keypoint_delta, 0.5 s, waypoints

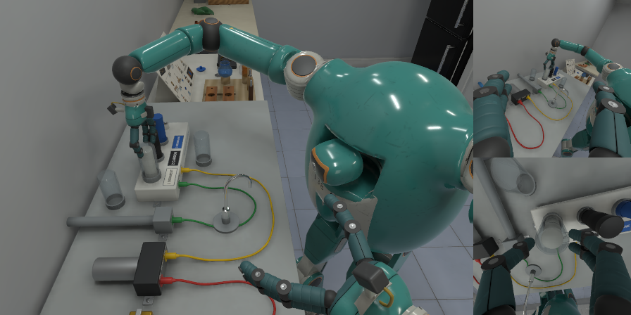R -282 569 773, -1 100 0, 14 1 99, 53, tips 0 -36 146, 12 33 147, -12 34 146. L 70 349 266, -58 7 81, 78 -25 58, 126, tips 0 75 145, 12 -74 147, -12 -74 147. Base. Camera 1554, -1 63 78, 100 2 0

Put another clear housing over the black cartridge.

R438466470540501486458500514t500492500i500511500m500509500 L500500500 B500500500
